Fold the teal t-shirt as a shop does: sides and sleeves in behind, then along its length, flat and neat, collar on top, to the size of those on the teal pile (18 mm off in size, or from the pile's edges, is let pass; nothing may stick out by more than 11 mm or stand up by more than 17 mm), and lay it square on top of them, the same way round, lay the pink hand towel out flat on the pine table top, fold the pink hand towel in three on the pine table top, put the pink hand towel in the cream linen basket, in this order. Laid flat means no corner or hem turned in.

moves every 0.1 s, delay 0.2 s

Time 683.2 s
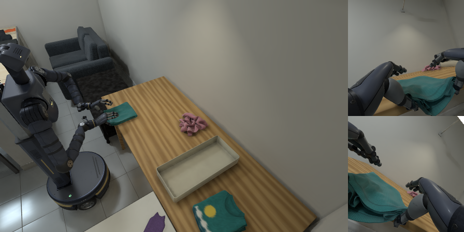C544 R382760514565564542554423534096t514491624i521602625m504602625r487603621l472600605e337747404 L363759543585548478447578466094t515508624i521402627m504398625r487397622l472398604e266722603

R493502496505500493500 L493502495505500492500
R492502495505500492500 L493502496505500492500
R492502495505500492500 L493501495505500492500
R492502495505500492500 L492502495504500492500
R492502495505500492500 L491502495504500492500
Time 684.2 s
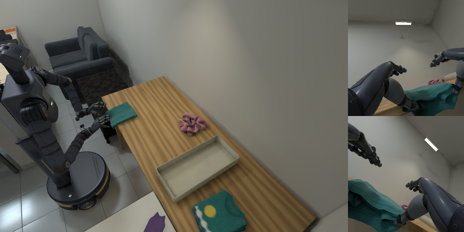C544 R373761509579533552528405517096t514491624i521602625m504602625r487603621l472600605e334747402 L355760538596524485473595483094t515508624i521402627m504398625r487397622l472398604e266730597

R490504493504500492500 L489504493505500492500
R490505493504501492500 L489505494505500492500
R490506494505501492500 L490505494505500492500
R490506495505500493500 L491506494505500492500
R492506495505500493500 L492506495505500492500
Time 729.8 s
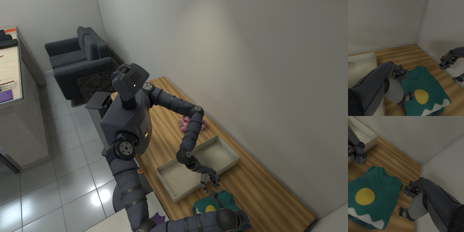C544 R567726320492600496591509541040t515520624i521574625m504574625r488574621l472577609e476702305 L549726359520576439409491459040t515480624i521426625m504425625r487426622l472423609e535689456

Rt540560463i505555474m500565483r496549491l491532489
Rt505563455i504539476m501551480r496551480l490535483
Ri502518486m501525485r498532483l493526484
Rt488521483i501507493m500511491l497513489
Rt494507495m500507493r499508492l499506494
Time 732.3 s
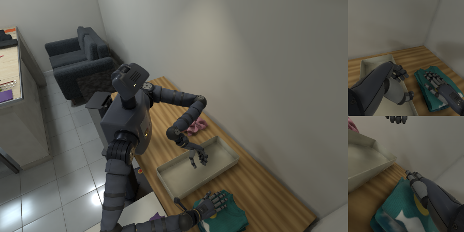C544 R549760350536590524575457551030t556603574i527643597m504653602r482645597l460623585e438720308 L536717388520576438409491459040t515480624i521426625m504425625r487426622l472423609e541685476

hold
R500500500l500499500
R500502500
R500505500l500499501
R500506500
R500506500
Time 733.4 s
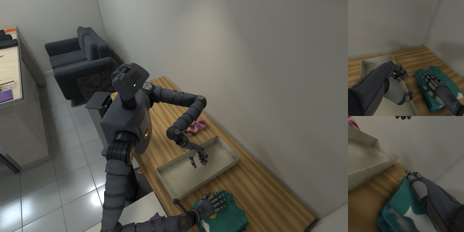C544 R549764351536590524574457551030t556603574i527643597m504653602r482645597l460623585e438723309 L536717388520576439409491459040t515480624i521426625m504425625r487426622l472423609e541685477

R500505500
R500505500
R500505501
R499506501
R499506500
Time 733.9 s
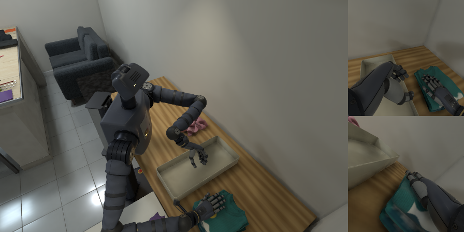C544 R549767350536590524575457551030t556603574i527643597m504653602r482645597l460623585e438725311 L536717388520576439409491459040t515480624i521426625m504425625r487426622l472423609e541685477

R500505500
R500505500
R500506500
R500506500t499501500
R500506500
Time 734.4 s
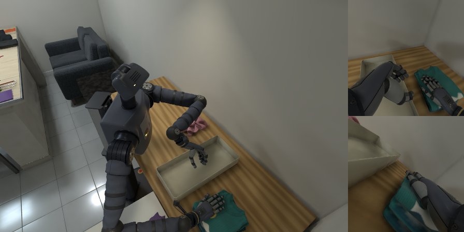C544 R548771351536590524574456551030t556603574i527643597m504653602r482645597l460623585e437726312 L536717388520576439409491459040t515480624i521426625m504425625r487426622l472423609e541685477

R500506500
R500506500
R500506500t501500500
R500507500
R500508500
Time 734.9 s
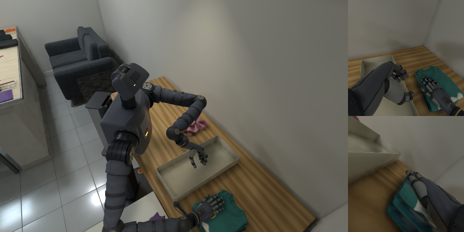C544 R549773351536590524574456551030t556604574i527643596m504654601r482645597l460623585e438728313 L536717388520576439409491459040t515480624i521426625m504425625r487426622l472423609e541685477

R500509500t499500501i500500501
R501500500500500500500t498500501m500498502r500499501
R500499500
R500502500500500501500t501499500m500498502r500499501
Rt499500500i500499501
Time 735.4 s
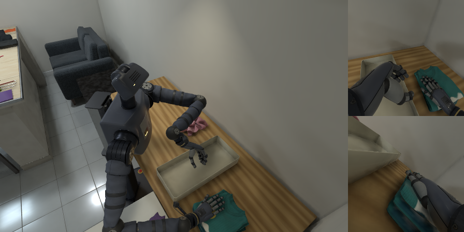C544 R549773351537590525574455550030t555604575i527644596m505654602r482645597l460623585e437729314 L536717388520576438409491459040t515480624i521426625m504425625r487426622l472423609e541685477

Rt499500500
Rt499500500
Rt501500500
Rm499498502
R500504500
Ri500499500
R500504500
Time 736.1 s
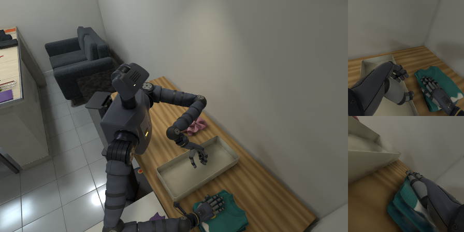C544 R549773351537590525574456550030t555604574i527643597m504653602r482645597l460623585e438728314 L536717388520576439409491459040t515480624i521426625m504425625r487426622l472423609e541685477

R499505500
R499506500
hold
Ri500500501l499499501
R500506499
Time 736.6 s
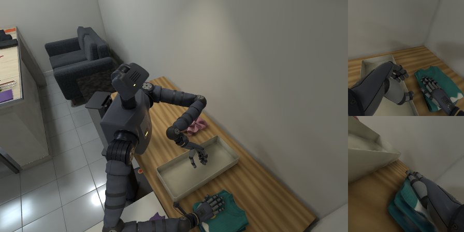C544 R549774351537589525574455550030t555604574i527643596m504654601r482645597l460623585e437729314 L536717388520576438409491459040t515480624i521426625m504425625r487426622l472423609e541685477

hold
Rm500498503
hold
hold
R499506500t501500500
Rm500497503
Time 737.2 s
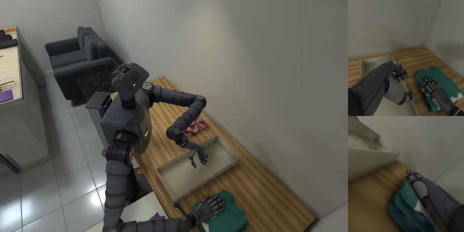C544 R549774351537589525574455550030t555604574i527644596m504654601r482645597l460623585e437729314 L536717388520576438409491459040t515480624i521426625m504425625r487426622l472423609e541685477

Rr499499501
Rt501499500i499499501l501500500
hold
R500502500t499500500m500497504
R499496500i500499501r500499501
R498488499
R499481499500500501500
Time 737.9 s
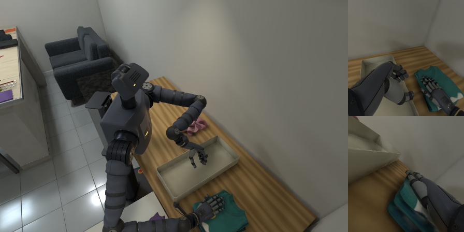C544 R549774351537590525574456550030t556604574i526643597m504654602r482645597l460623585e437729314 L536717388520576438409491459040t515480624i521426625m504425625r487426622l472423609e541685477

R502475495500499501500m500500499
R505473489i500501499m500502497r500501499
R507482484500501500500
R508493481500503500500
R509499477500504500500
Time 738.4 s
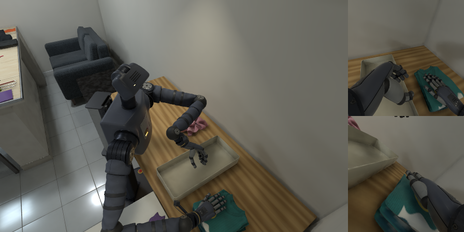C544 R549763348535590525574457551029t555604574i526643597m504651604r482644598l461623585e438723309 L536717388520576438409491459040t515480624i521426625m504425625r487426622l472423609e541685477

R511500474500505500500
R512500474500504500500
R512500475500504500500
R510500479
R507500484499502500500
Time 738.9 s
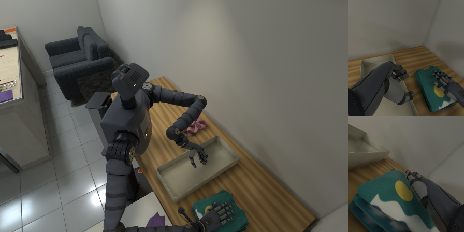C544 R555761335537590523578457546030t555604574i526644597m504653602r482645597l461623585e441723309 L536717388520576439409491459040t515480624i521426625m504425625r487426622l472423609e541685477

R504500490
hold
hold
hold
R500501500
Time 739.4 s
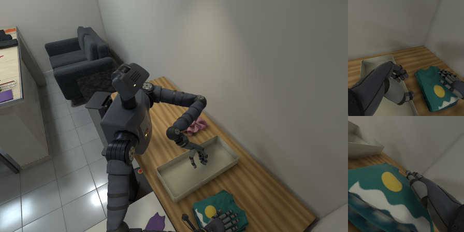C544 R558761327538590521579457543030t555604574i526644597m504653602r482645597l461623585e444723309 L536717388520576439409491459040t515480624i521426625m504425625r487426622l472423609e541685477

R500504500500501499500
R500506500
R500506500
R500505500
R500506500
R500506500
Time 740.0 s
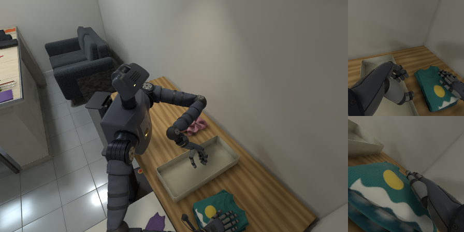C544 R558763327539590520579456542030t555604574i526644597m504653602r482645597l461623585e444724310 L536717388520576439409491459040t515480624i521426625m504425625r487426622l472423609e541685477

R500505500
R500505500
R500505500
R500506500
R500506501
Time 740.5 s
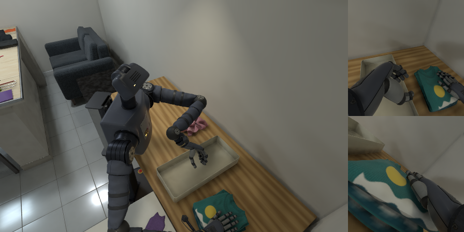C544 R558767327539590520579456542030t555604574i526644597m504653602r482645597l461623585e444726312 L536717388520576439409491459040t515480624i521426625m504425625r487426622l472423609e541685477

R500505501
R500505500
R500505500
R500505500
R500506500
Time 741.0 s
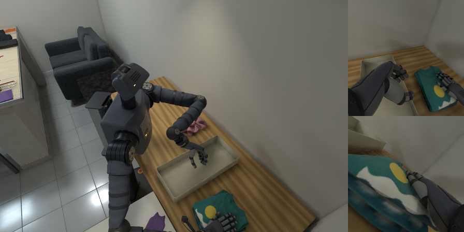C544 R559770327539590520579456542030t555604574i526644597m504653602r482645597l461623585e444728313 L536717388520576439409491459040t515480624i521426625m504425625r487426622l472423609e541685477

R500506500
R500505500
R500505500
R500505500500500500500t500500501
R500506500l499500500
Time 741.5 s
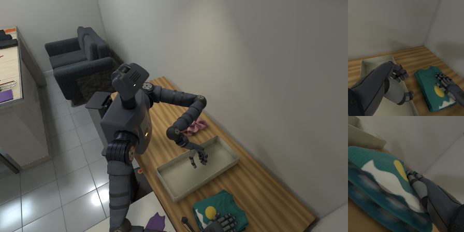C544 R559772327539590521579456542029t555604574i526644597m504653602r482645597l461623585e445729314 L536717388520576439409491459040t515480624i521426625m504425625r487426622l472423609e541685477

R499507500
R499507500
R500508500t502499501r501499501
R500509500i501499501
R500501500500500500500
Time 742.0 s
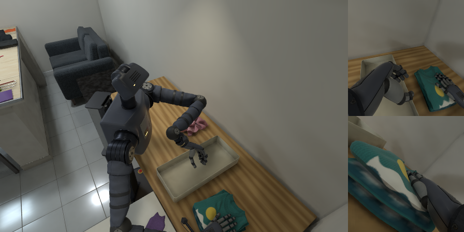C544 R559774327540589521579455542030t555604574i526644596m504654601r482645597l460623585e445731316 L536717388520576438409491459040t515480624i521426625m504425625r487426622l472423609e541685477

R500500500500500501500t500499502
hold
Rl500499501
Rt501499501
Rt502499500m500499501
